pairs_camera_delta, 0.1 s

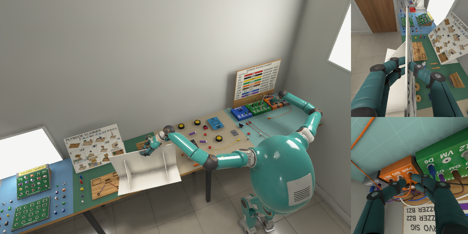R 947 -132 2158, 13 27 96, -99 -1 14, 14, tips 0 -15 145, 12 12 145, -12 19 147. L -209 221 1432, -72 59 36, -16 -65 74, 0, tips 0 5 145, 12 -11 145, -12 -6 145. Base. Camera 2305, -8 -75 -66

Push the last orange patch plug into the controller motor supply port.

R: position x=-8 y=+8 z=-30 rotation rx=-4.0 ry=-5.7 rz=+15.4 grip=+4 thumb thumb_x=+0 thumb_y=-2 thumb_z=+1 index index_x=+0 index_y=+5 index_z=+2 middle middle_x=+0 middle_y=-2 middle_z=+0 | L: position x=+1 y=-1 z=-1 thumb thumb_x=+0 thumb_y=-26 thumb_z=-17 index index_x=+0 index_y=+21 index_z=-11 middle middle_x=+0 middle_y=+27 middle_z=-17 | base forward=+0 left=+0 turn_left=+0.0
